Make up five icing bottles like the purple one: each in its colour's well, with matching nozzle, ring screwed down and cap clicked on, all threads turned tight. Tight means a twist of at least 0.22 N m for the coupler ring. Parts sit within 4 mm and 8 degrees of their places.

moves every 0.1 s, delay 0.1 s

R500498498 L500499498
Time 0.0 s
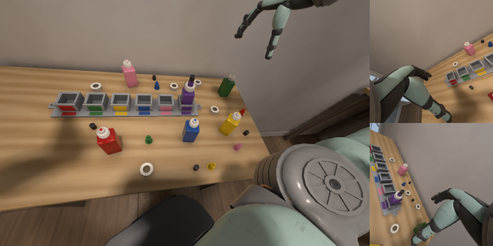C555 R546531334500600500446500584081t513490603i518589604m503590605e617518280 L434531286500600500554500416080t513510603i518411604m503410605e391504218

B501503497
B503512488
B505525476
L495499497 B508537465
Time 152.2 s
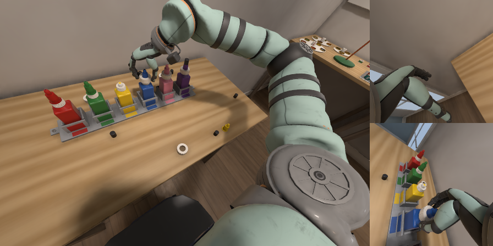C555 R478572340500600500400500509039t512513604i518565605m503565605e573537329 L377531241500600500577500436080t513510603i518411604m503410605e391519158

R501499500500449500500m501503500
R500498500500447500500
R500498500500446500500
R500498499500447500500
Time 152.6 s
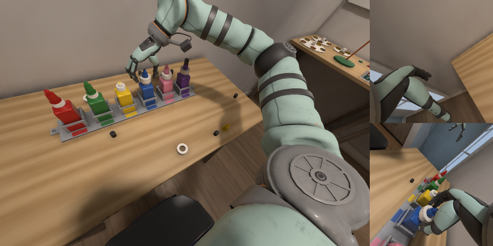C555 R478572340501600500416501446046t512510604i518569605m503569605e564538331 L377531241500600500577500436080t513510603i518411604m503410605e391519158

R501499499501447500500
R501498499501447500500
R501498499501447499500
R501498499501447499500
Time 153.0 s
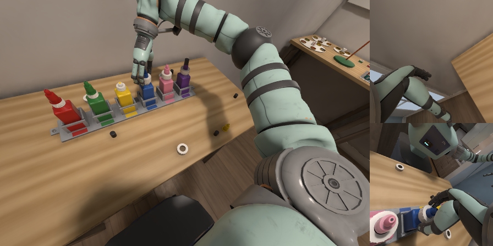C555 R478572340499600500492500400047t512510604i518569605m504569605e539530331 L377531240500600500577500436080t513510603i518411604m503410605e391519158

R501498499501447499500
R501498500502447499500
R502498500502447500500
R503498500501446499500
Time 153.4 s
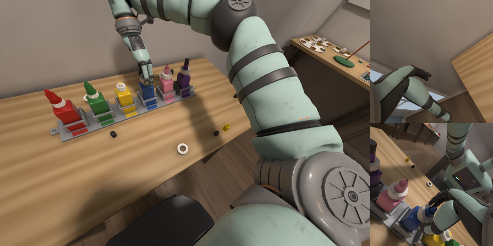C555 R477571340499600500566500425047t512510604i518569605m504569605e523517323 L377531240500600500577500436080t513510603i518411604m503410605e391519158

R503499500501446499500
R502499500501447499500
R502499500501447500500
R502498499500447500500
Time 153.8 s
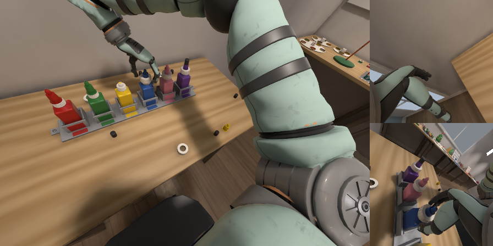C555 R478571340500600500600500497047t512510604i518569605m504569605e522508318 L377531241500600500577500436080t513510603i518411604m503410605e391519158

R502498499500447500500e519488501
R502498500500448500500
R502498500500448500500
R501498500500448501500
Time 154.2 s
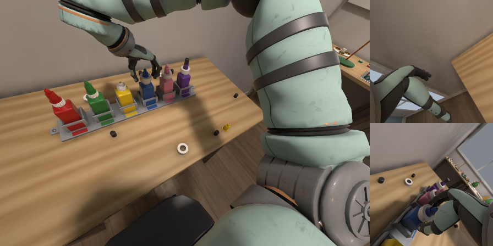C555 R478571340501600500571499571047t512510604i518569605m504569605e534502319 L377531240500600500577500436080t513510603i518411604m503410605e391519158

R502499499500448501500
R502498499500448500500
R501498500500448500500
R501499500499448500500t500503500i500497500m500498500
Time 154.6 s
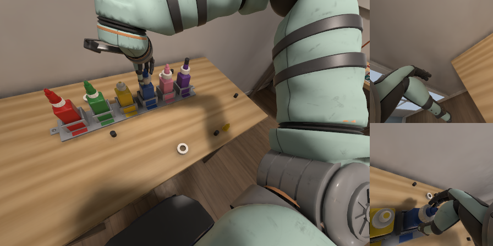C555 R478571340501600501507499600047t512510604i518569605m504569605e547502321 L377531240500600500577500436080t513510603i518411604m503410605e391519158

R502499501499448500500t501505500m500499500
R502499501499448501500t501511499i500494500m500497500
R503499501499449501500t500502500i500499500m500499500
R502498501499452501500t500498500m500499500
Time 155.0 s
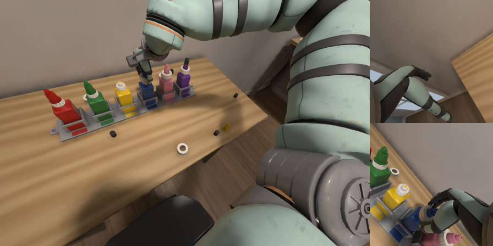C555 R478571340501600501426500567037t513517604i518565605m504567605e570511323 L377531240500600500577500436080t513510603i518411604m503410605e391519158

R501498501499471501500
R500498502499490501500
hold
Rt500503500i500497500m500498500
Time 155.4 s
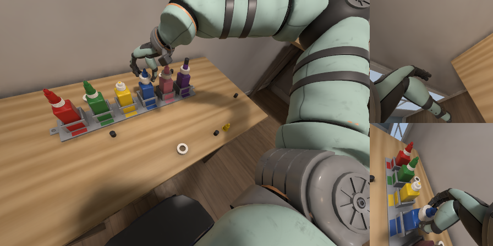C555 R478571340500600501406500535040t513513604i518566605m504567605e572513323 L377531240500600500577500436080t513510603i518411604m503410605e391519158

R501499499500501500500t500508500i500492500m500492500
Rt500502500i500497500m500497500
Rt500505500i500497500
Rt501510498i499494499m500499499
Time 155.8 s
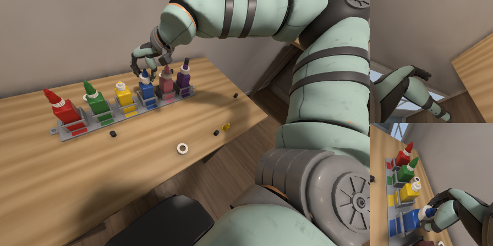C555 R478571340500600501407500536033t513517604i518562605m504563605e572513323 L377531240500600500577500436080t513510603i518411604m503410605e391519158

Rt501516497i499491498m500497499
R501499499500504500500i499491498
R501499499500522500500t501516496i500488497m500495499
R501499499500542500500i500487497m500494499
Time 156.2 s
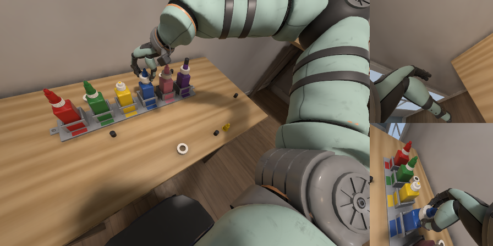C555 R478571340500600500413500549029t512520604i518561605m504562604e571512323 L377531240500600500577500436080t513510603i518411604m503410605e391519158

R501499499500551500500t502517496
R500499500500554500500t503517496m500494499
R500499500500554500500
R501499499501553500500t504518495e450484495
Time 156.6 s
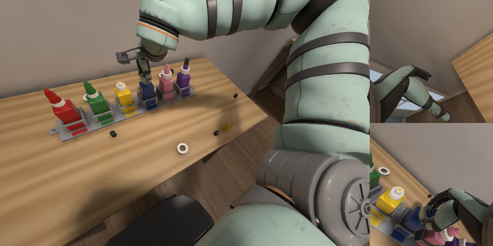C555 R478571340500600499474501597029t512519604i519560605m504561605e557506323 L377531241500600500577500436080t513510603i518411604m503410605e391519158

R501499499501553500500
R501499499500553499500
R501499499500553499500
R501499499501553500500
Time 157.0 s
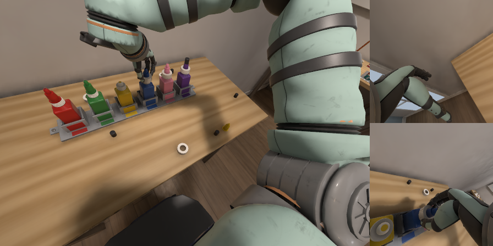C555 R478571340500600500552500585029t512520604i519560605m504561605e537502320 L377530240500600500577500436080t513510603i518411604m503410605e391519158

R502500499501553500500
R502499499500553500500
R501499500500552500500
R501500500500552500500
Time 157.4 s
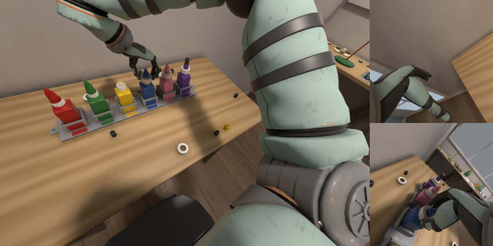C555 R478571340500600501598500520029t512520604i519560605m504561605e524506318 L377530240500600500577500436080t513510603i518411604m503410605e391519158

R502499499500552500500
R502499499500552500500
R502500500500552501500
R502500500500552501500e514528517
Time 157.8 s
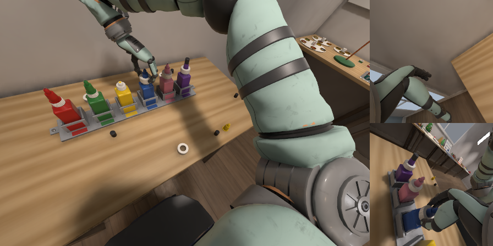C555 R478571340500600500582500443029t513520604i519561605m504561605e522514321 L377530240500600500577500436080t513510603i518411604m503410605e391519158

R503500500500552500500
R503500500500553500500
R502500499500553500500
R502500499500552501500
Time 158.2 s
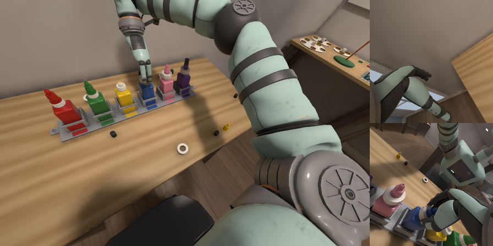C555 R478571340501600500516500401029t513520604i519560605m504561605e535527329 L377531240500600500577500436080t513510603i518411604m503410605e391519158

R502500499501553501500
R502499499501553501500
R501499499500553501500
R501499499500553501500
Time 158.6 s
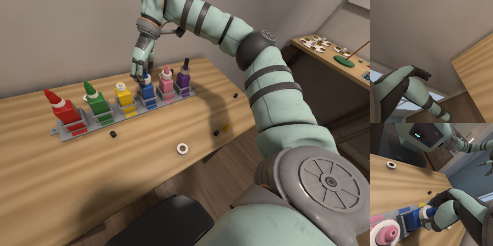C555 R478572341501600500439501420029t513520604i519560605m504561605e556537332 L377531240500600500577500436080t513510603i518411604m503410605e391519158

R501499499501553501500
R501499499501553501500
R501499499501553502500
R500499499501549502500
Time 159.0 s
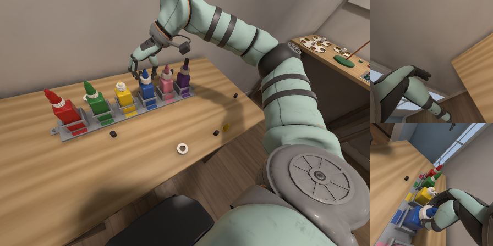C555 R478572341501600500401501490029t513520604i519561605m504561605e571537330 L377531241500600500577500436080t513510603i518411604m503410605e391519158

R500498499501530502500
hold
hold
hold
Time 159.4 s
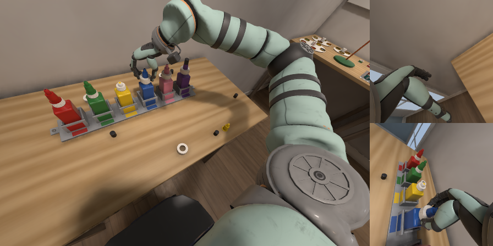C555 R478572341500600500401500516029t513520604i519560605m504561605e574536329 L377531241500600500577500436080t513510603i518411604m503410605e391519158

hold
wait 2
R501498498
hold
hold
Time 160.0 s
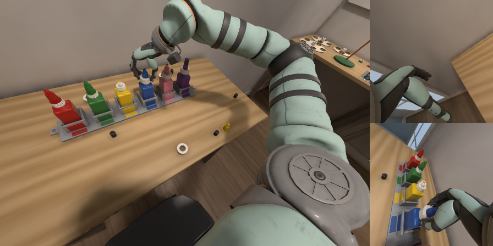C555 R478572340500600500401500516029t513520604i519561605m504561605e574536329 L377531241500600500577500436080t513510603i518411604m503410605e391519158

hold
Rt502509498i499494499m500497499
Rt499500500i500499500m500499500
Rt500499500i500501500m500501500
Rt500499500i500502500m500502500
Rt500499500i500502500m500503500
Rt500498500i500503500m500503500
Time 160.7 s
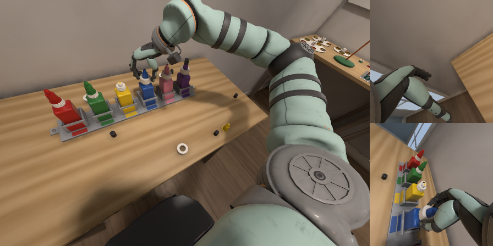C555 R478572340500600500401500516033t513517604i519563605m503563605e574536329 L377531240500600500577500436080t513510603i518411604m503410605e391519158

Rm500502500
Rt500497500i500501500m500501500
R501499499500488499500t500494500i499504500m500503500
R501499499500467499500m500504500
R500499500500453500500
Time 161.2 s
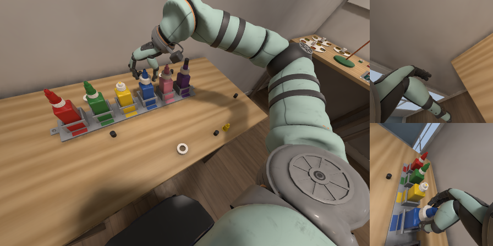C555 R478572340501600500400501493043t512512604i518568605m503568605e572537330 L377531241500600500577500436080t513510603i518411604m503410605e391519158

R500499500500448500500t500498500
R501499500500447500500
R501499499500446500500
R500499499500446500500
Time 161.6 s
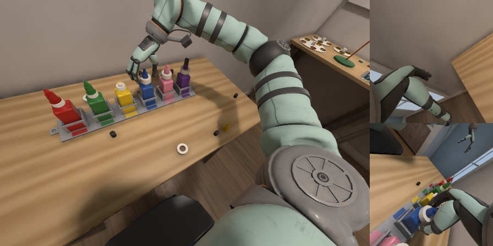C555 R478572340500600500436500423046t512510604i518569605m503569605e557537332 L377531240500600500577500436080t513510603i518411604m503410605e391519158

R500498499501447500500
R501498499501447500500
R501498499501447499500
R501498499501447499500
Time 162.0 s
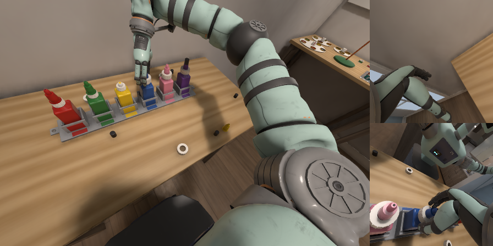C555 R478572340499600499502499400046t512510604i518569605m503569605e542531331 L377531240500600500577500436080t513510603i518411604m503410605e391519158

R501498499502447499500
R502499500502446500500
R502499500501446499500
R503498500501447499500
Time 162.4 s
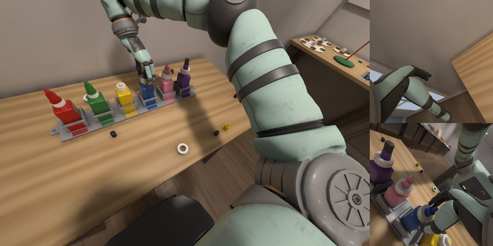C555 R478572340500600499580500440046t512510604i518569605m503569605e522516322 L377531240500600500577500436080t513510603i518411604m503410605e391519158

R503498500502447499500
R503499500501446500500
R502499500500447500500
R502499500500448500500
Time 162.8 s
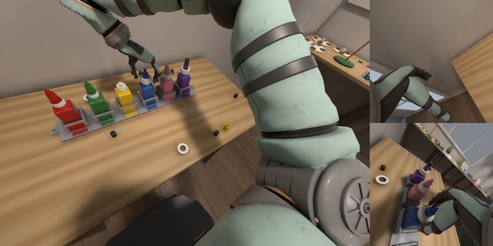C555 R478572340500600500600500507046t512510604i518569605m503569605e522509319 L377531240500600500577500436080t513510603i518411604m503410605e391519158

R502499499500448500500
R501498499500447500500e527493505
R501498500500447500500
R502499500500448501500
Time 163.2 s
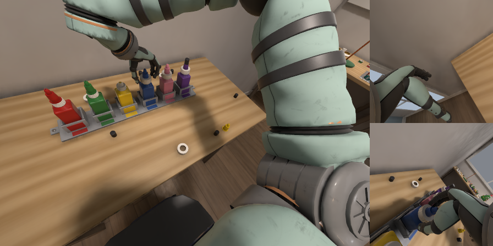C555 R478571340501600500555499584046t512510604i518569605m503569605e536503320 L377531240500600500577500436080t513510603i518411604m503410605e391519158

R502498499500448501500
R502498499500448500500
R502499500500449500500
R501499500499448500500t500502500i500499500
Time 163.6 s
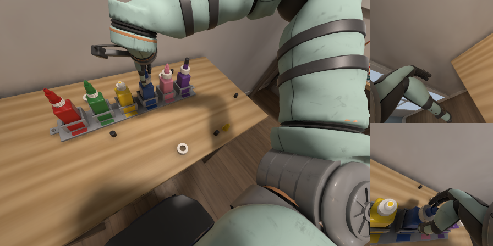C555 R478571340501600501478499597046t512510604i518569605m503569605e555505322 L377530240500600500577500436080t513510603i518411604m503410605e391519158

R501499500499448500500t501507500i500496500m500498500
R502499500499448501500t500502500i500498500
R502499501499448501500t500505500i500497500
R502498502499461501500t500499500i499500500m500498500
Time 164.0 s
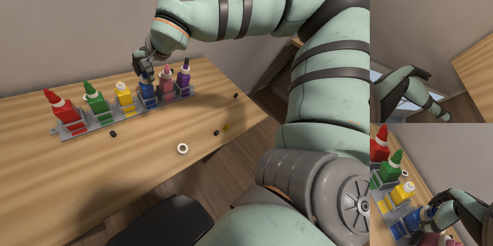C555 R478572339501600501414500551040t513514604i518566605m503568605e571512323 L377530240500600500577500436080t513510603i518411604m503410605e391519158

R501498502499482501500i500501500
Rt500498500i500501500
hold
Rt500506500i500494500m500495500
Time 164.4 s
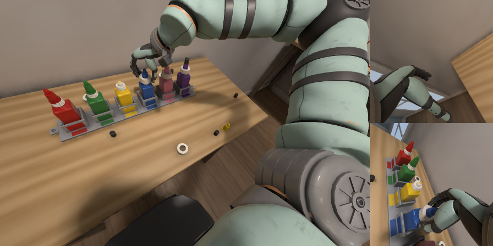C555 R478571340500600501407500536041t513513604i518566605m503566605e573514323 L377530240500600500577500436080t513510603i518411604m503410605e391519158

Rt500510500i500489500m500490500
Rt500505500i500497500m500499500
Rt501509498i500496499m500499499
Rt501516495i500492497m500497498
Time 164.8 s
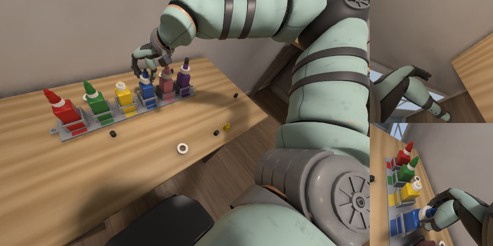C555 R478571340500600500407500537031t513518605i518562606m503563605e572514323 L377530240500600500577500436080t513510603i518411604m503410605e391519158

Rt501513497
R501498499500512500500t501511498i499490498m500494499
R501499499500533500500
R501499499500547500500i499491499e476483499
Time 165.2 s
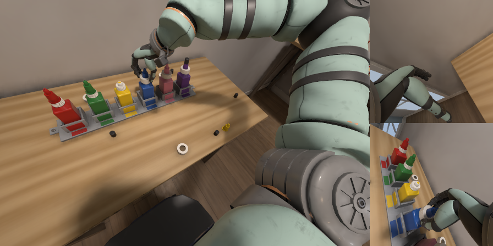C555 R478571340501600500418501557029t512519604i518561605m503561605e570512323 L377530240500600500577500436080t513510603i518411604m503410605e391519158

R500499499500552500500t502514497i500490498
R500499499501554500500t502516496i500489498m501494499
R500499499501554500500t502518495i499488497
R501499499501553500500
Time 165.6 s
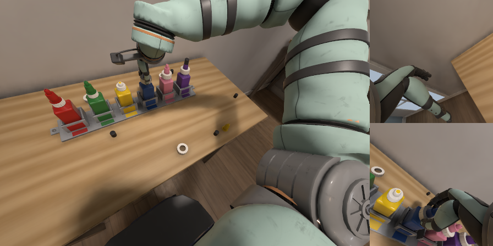C555 R478572340500600500474500597029t512519604i519561605m503561605e559506323 L377531241500600500577500436080t513510603i518411604m503410605e391519158

R501499499501553499500
R501499499500554499500m500493498
R502499499500554500500
R502499499500553500500
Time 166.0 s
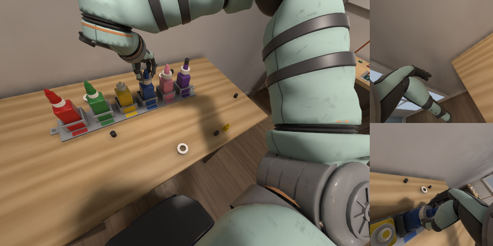C555 R478572340500600500561500579029t512520604i518561605m503561605e535503320 L377531240500600500577500436080t513510603i518411604m503410605e391519158

R501499499500553500500
R501499499500552500500
R501499499500552500500
R502499500500552500500
